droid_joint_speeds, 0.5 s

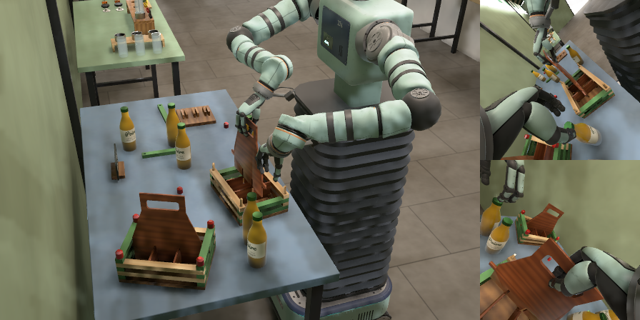R joints 72 10 -74 100 65 -111 123, 396 129 245, 6 3 -100, 97 22 7, 0, tips 14 32 104, 19 44 105, 6 43 106. L joints 31 83 -40 100 137 -69 -45, 402 349 243, 0 0 -100, -27 96 0, 34, tips 13 -16 105, 18 -62 106, 4 -63 106. Torso joints 377. Base. Camera 802 1418 1019, -24 -81 -54, -96 29 -1

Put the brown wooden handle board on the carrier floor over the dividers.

[-0.01, -0.01, -0.01, -0.01, -0.02, 0.01, 0.00, 1.00, 0.000, 0.000, 0.000, 0.000, 0.000, 0.000, 0.000, 0.000, 0.000, 0.00, 0.00, 0.00, 0.00, 0.00, 0.00, 0.00, 0.57, 0.000, 0.000, 0.000, 0.000, 0.000, 0.000, 0.000, 0.000, 0.000, 0.000, 0.000, 0.000, 0.000]
